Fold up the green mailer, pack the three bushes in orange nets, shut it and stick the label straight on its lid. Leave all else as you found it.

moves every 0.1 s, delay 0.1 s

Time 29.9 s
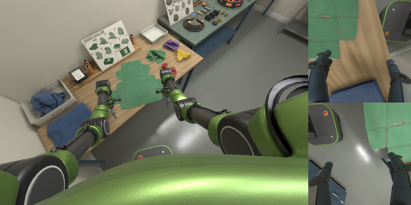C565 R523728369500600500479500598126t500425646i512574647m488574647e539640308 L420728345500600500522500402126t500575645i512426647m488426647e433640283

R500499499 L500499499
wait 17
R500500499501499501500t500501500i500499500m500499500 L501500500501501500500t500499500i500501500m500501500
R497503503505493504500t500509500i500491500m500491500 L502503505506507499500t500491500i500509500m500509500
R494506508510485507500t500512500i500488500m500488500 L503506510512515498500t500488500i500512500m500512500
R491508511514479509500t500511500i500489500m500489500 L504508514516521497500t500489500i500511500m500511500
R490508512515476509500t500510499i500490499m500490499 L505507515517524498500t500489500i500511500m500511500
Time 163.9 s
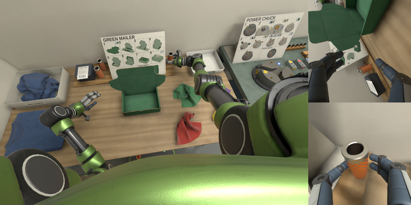C565 R532689439455550574585500552045t500469646i512530647m488531647e561621330 L412664334549542576454587482075t500547645i512454647m488454646e446653233

Rt500500499i500495500m500495500
Rt500499500i500495500m500495500
Ri500495500m500495500
Ri500495500m500499500
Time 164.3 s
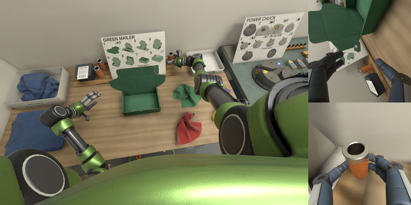C565 R532689439455550574585500552039t500470645i512525647m488526647e561621330 L412664334549542576454587482075t500547645i512454647m488454646e446653233

Ri500495500
Ri500495500
Rt500505499i500497499m500496499
Rt500513497i500492497m500490497
Rt500516496i500490496m500488497
Rt500517495i500488496m500487496
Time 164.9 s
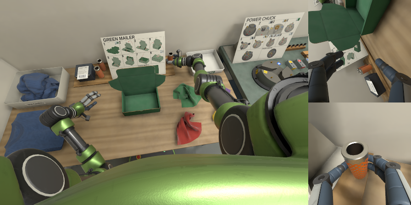C565 R532689438455550574585500552035t500471645i512521647m488524646e561621330 L412664334549542576454587482075t500547645i512454647m488454646e446653233

Rt500517495i500487496m500486496
R500498498t500518494i500486495m500485495
hold
Rt500519494i500485495m500484495
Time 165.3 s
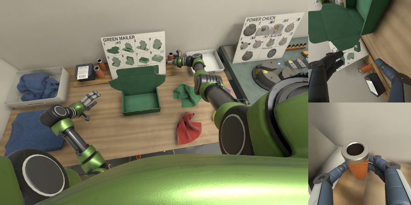C565 R532689438455550574585500552033t500472645i512520646m488523646e561621330 L412664334549542576454587482075t500547645i512454647m488454646e446653233

R500497498
hold
Rt500520494i500484495m500483495
hold
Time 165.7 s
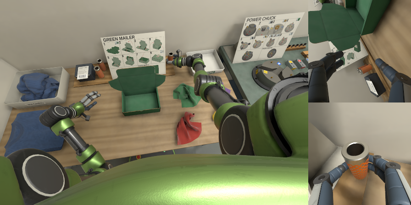C565 R532689438455550574585500552033t500472645i512520646m488523646e561622329 L412664334549542576454587482075t500547645i512454647m488454646e446653233

R501495498t500522493i500483494m500481494
R501490498t500524492i500481493m500480494
R501477498
R500459496m500480493
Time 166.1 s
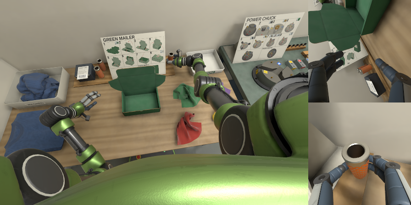C565 R532688438455550574585500552033t500472645i512520646m488523647e561623328 L412664334549542576454587481075t500547645i512454647m488454646e446653232

R500445491501499499500
R501440477503496493500
R501443463506494488500
R501456446510490480500
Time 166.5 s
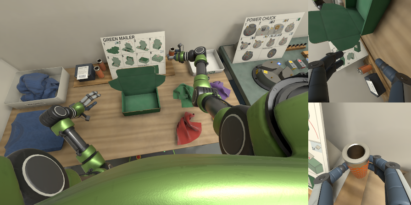C565 R532673434455551573584497554033t500472645i512520646m488523647e559632319 L412664334549542576454587481075t500547645i512454647m488454646e446653232

R501472432513487474500
R501485422514484469500
R501493418514482466500
R501497417514481465500
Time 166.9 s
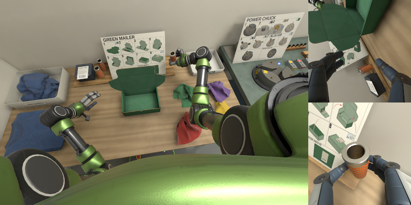C565 R533664413460553574570466563032t500472645i512520646m488523647e556644301 L412664334549542576454587482075t500547645i512454647m488454646e446653233

R500499416513481465500
R500500416512480465500
R500499416512479465500
R499499417511478464500
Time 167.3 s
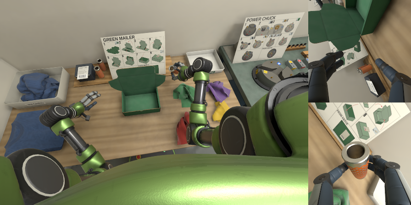C565 R533665387466557574537435567032t500472645i512519646m488523647e552651279 L412664334549542576454587482075t500547645i512454647m488454646e446653233

R498500418510478464500
R491500426509477463500
R483501438509476462500
R473502452509474462500
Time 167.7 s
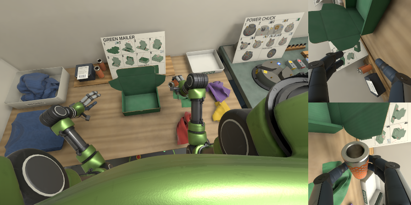C564 R532666362472562573491422562032t500472645i512519646m488523646e550653256 L412664335549542576454587482075t500547645i512454647m488454646e446653233

R465504465508473462500
R459504475507473462500
R454505482506473463500
R451505486505473463500
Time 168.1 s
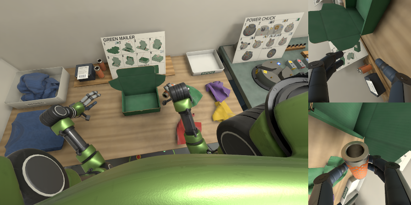C564 R521668351478567571442432546033t500472645i512519646m488523646e556652247 L412664335549542576454587482075t500547645i512454647m488454646e446653234

R450505488505472464500
R449505488504471464500
R449507489502471465500
R450514489499471466500
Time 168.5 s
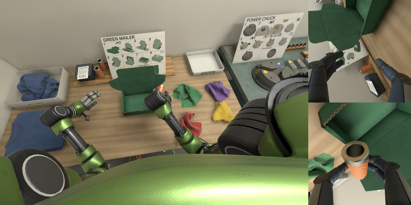C564 R504670347484571569410462519033t500472645i512519646m488523646e556653254 L412664335549542576454587481075t500547645i512454647m488454646e446653233

R452524491496471467500
R462540494491476473500
R476556498485484481500
R489557500485492489500
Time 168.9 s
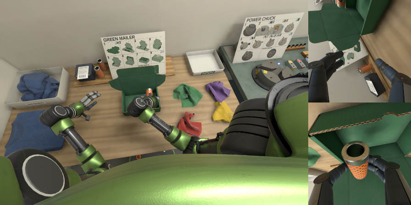C564 R490680345491579561401496491033t500472645i512519646m488523646e549653262 L412664335549542576455587481075t500547645i512454647m488454646e446653233

R497546500488497495500
R500530500
R501519499
R501510498
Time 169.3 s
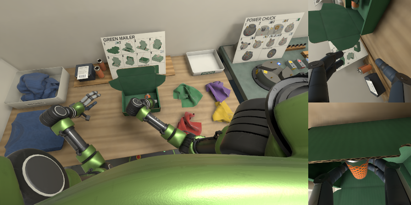C564 R488696345494587550401501487033t500472645i512520646m488523646e544653265 L412664334549542576455587481075t500547645i512454647m488454646e446653233

hold
hold
hold
hold
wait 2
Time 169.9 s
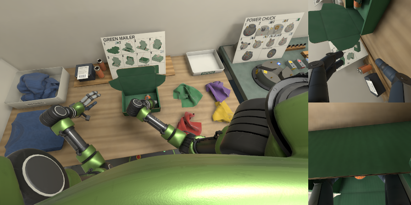C564 R488698345494587549401501487033t500472645i512520646m488523646e544653265 L412664335549542576455587482075t500547645i512454647m488454646e446653233

R501498500
hold
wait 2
R501497499t500521493i500483493m500482494 L499502511495489491500
R501498499t500510498i500492498m500492498 L497505523490478483500
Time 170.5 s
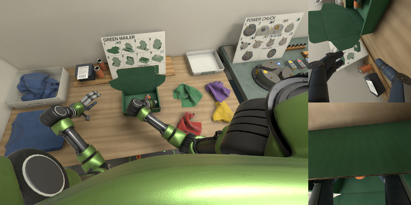C564 R488698345494587549401501487033t500472645i512520646m488523646e544653265 L412664335549542576455587481075t500547645i512454647m488454646e446653233

R501496499t500499500i500501500m500501500 L496507532486469476500
R500493499t500498500i500502500m500502500 L496508536486465473500
R500482499503500500500t500497500i500502500m500503500 L496509536487464472500
R501471498506500501500t500497499i500502499m500503499 L496508536488463471500
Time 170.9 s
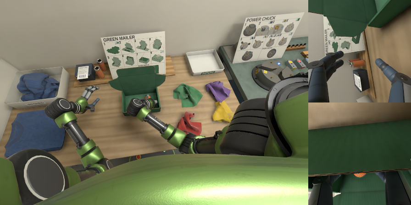C564 R488697345494587550401501487039t500468645i512523647m488525647e544653265 L411666345533542584489590459076t500547645i512454647m488454646e442653238

R502458496510500502500t500492500i500513499m500511500 L495508536490463470500
R502448495513500503500t500485500i500520499m500517500 L496508536492463469500
R502441495515500503500t500489500 L496508537494463469500
R505440496515500505500t500495500 L496508537496463469500
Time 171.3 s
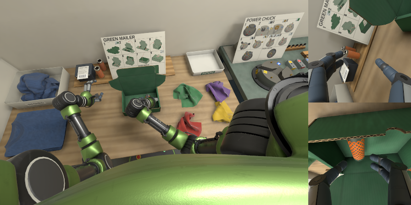C564 R488683345492580559401500487061t500458645i512536647m488537647e546653263 L408669358512544589537581455076t500547645i512454647m488454646e439653244

R525455499508501515500i500504500 L496508537498463469500
R547472503499501526500 L496508536500463469500
R563486505493501533500 L496508535502464470500
R567490504491501535500 L497507533503465471500
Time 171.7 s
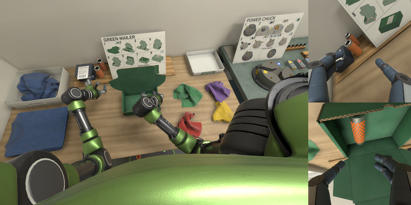C564 R497670345479574564402483487070t500456645i512543646m488543647e554653258 L406672370490546588577560477076t500547645i512454647m488454646e437653249

R564492503491501534500 L497506531504468473500
R559493503492501532500 L496506529505470476500
R556494504493502531500 L496507528506471477500
R554494504493502530500 L496506528507472478500
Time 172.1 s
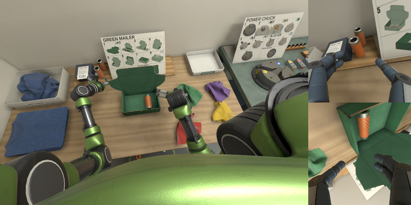C564 R516668347452567556416447492070t500456645i512543646m488543647e560651241 L404675381473548583593534511076t500547645i512454647m488454646e436652253

R554494505493502530500 L496506527508472479500
R552494504493501528500 L497505525509473481500
R546495504494501524500 L498504522508477484500
R535496502496501518500 L499502516506483488500
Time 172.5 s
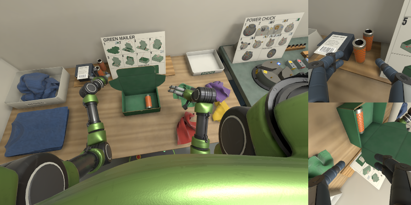C564 R533666348433553552437422499070t500456645i512543646m488543647e548650237 L403677390459549577590510542076t500547645i512454647m488454646e436651257

R521497501498500511500 L499501509504490493500
hold
hold
L500499499
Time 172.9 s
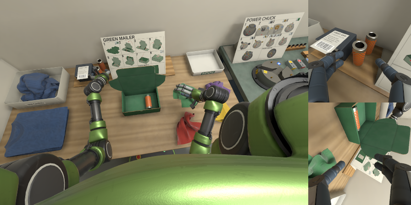C564 R540665349427545551448415501070t500456645i512543646m488543647e544652243 L402678393454550574585501553076t500547645i512454647m488454646e436651259

hold
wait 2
L492508507t500495500i500504500m500506500
L485517515
L481523520t500495500i500505500
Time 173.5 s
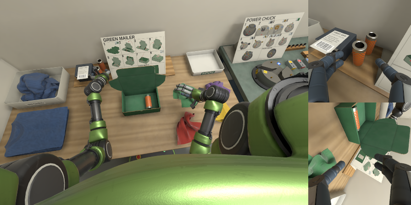C564 R540665349427545551448415501070t500456645i512543646m488543647e544652243 L402678393454550574585501553075t500546645i512455647m488455646e436650260

L483525521t500495500i500505500m500505500
L487522518t500495500i500505500m500505500
L490518514t500495500i500505500m500505500
R501499498 L494511509t500495500i500505500m500505500
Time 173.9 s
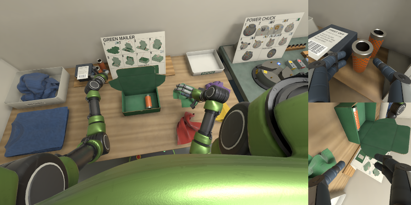C564 R540665349427545551448415501070t500456645i512543646m488543647e544652243 L396686400454550574585501553062t500540645i512460647m488461646e433648268

L496505504t500495500i500505500m500505500
Lt500495500i500505500m500505500
Lt500495500i500505500m500505500
Lt500495500i500505500m500505500
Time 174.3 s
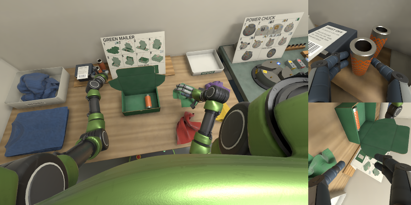C564 R540665349427545551448415501070t500456645i512543646m488543647e544652244 L395689403453549573585501553050t500534645i512467647m488467646e431646272

Lt500495500i500505500m500505500
Lt500499500i500505500m500504500
Lt500501500i500505500m500504500
Lt500501500i500505500m500504500
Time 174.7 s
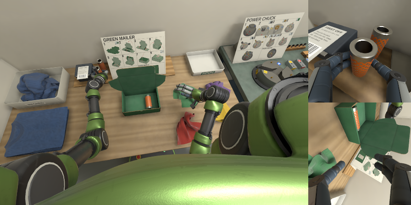C564 R540665348427545551448415501070t500456645i512543646m488543647e544652243 L395689403454550574585501553041t500530646i512473647m488472646e431646271

Li500505500m500504500
Li500505500m500504500
Li500505500m500504500
Li500505500m500499500
